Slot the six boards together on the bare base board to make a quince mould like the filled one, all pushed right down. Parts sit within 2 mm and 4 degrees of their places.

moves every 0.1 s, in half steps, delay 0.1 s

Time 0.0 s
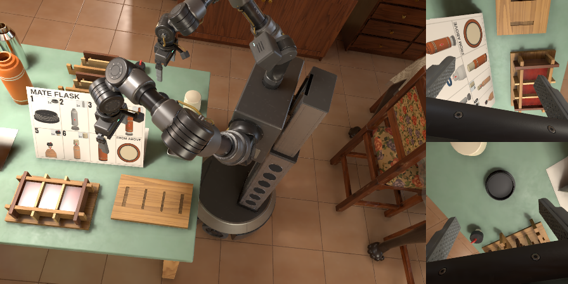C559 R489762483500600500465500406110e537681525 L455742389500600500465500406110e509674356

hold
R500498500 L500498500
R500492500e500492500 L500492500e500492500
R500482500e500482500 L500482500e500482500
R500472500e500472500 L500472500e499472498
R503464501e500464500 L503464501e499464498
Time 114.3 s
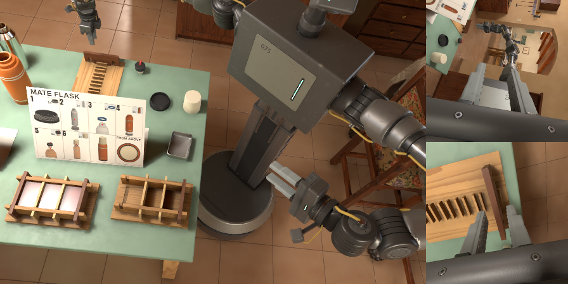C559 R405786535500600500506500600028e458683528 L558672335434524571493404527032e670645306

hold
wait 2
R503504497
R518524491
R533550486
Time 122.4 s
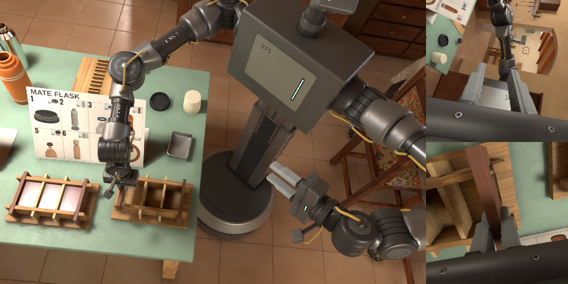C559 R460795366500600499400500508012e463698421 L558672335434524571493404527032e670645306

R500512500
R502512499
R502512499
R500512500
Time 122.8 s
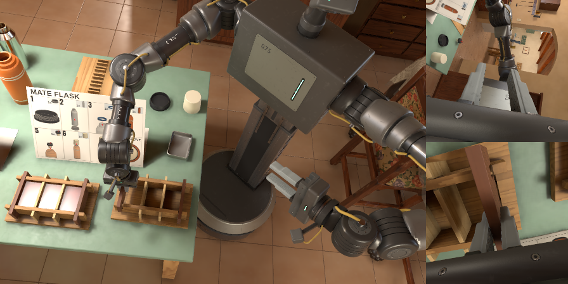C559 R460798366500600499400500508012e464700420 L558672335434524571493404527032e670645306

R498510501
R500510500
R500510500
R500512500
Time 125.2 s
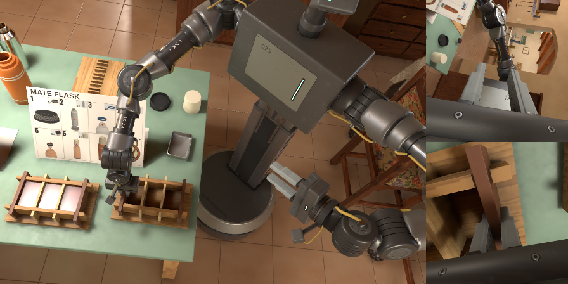C559 R459809366500600499400500508012e469707418 L558672335434524571493404527032e670645306

R500502496
R502504499
R501508502
R501510502
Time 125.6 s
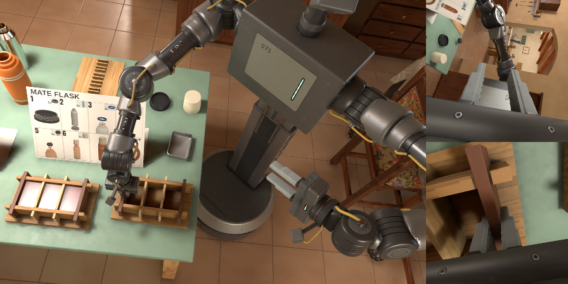C559 R460810366500600500400500508012e470708417 L558672335434524571493404527032e670645306

R499510503
hold
R499506503
R499504503
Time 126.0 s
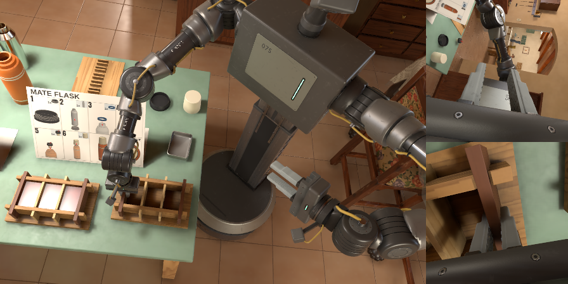C559 R460810366500600499400500508012e471708417 L559672335434524571493404527032e670645306

hold
hold
hold
R500500500
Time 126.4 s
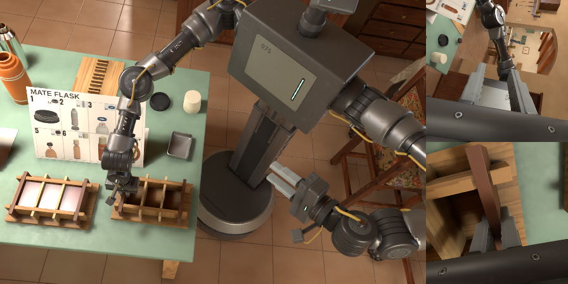C559 R460810366500600499400500508012e470708417 L558672335434524571493404527032e670645306

hold
hold
hold
R500500500500500500524
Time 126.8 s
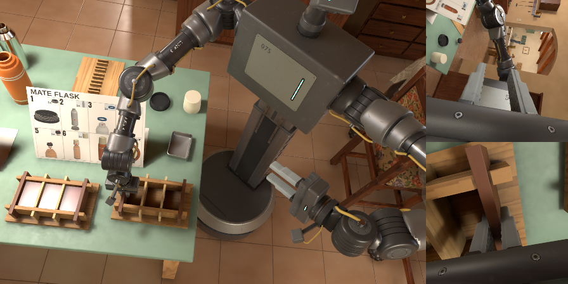C559 R459810366500600499400500508012e470708417 L558672335434524571493404527032e670645306

hold
hold
hold
hold
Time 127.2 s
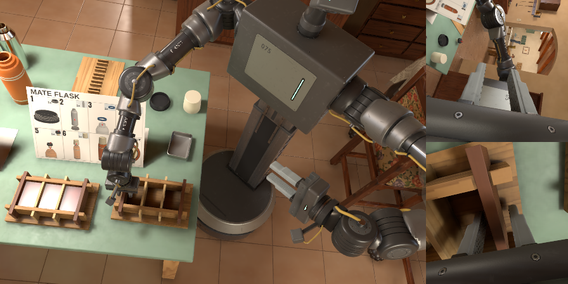C559 R460810366500600499400500508036e470708417 L558672335434524571493404527032e670645306

hold
R501498502
R501482502
R499460503
R500432500
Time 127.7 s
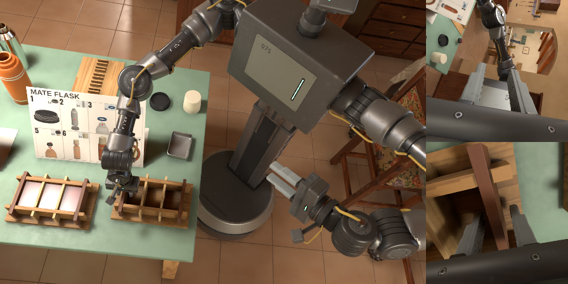C559 R460808366500600499400500508036e469707418 L558672335434524571493404527032e670645306

R500414500
R500404500
R500406500
R501420502
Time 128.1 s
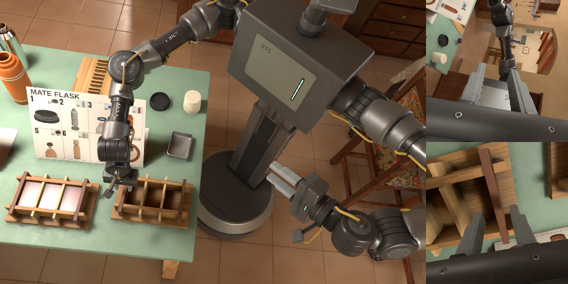C559 R460792366499600499400499508036e463698421 L558672335434524571493404527032e670645306

R500434500
R500452500
R500466500e495472498
R501480502
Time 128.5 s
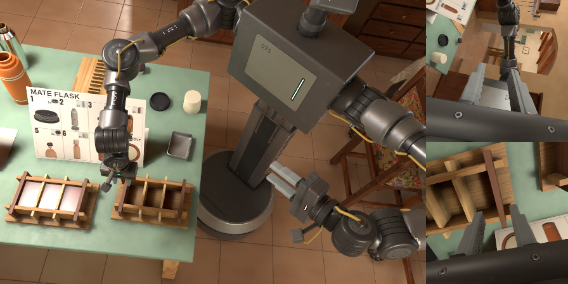C559 R460780366500600499400500508036e459689423 L558672335434524571493404527032e670645306

hold
hold
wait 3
R502500499
hold
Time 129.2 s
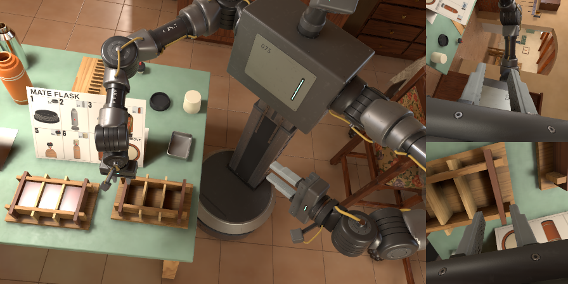C559 R459778366500600499400500508036e459687423 L558672335434524571493404527032e670645306

hold
hold
hold
hold
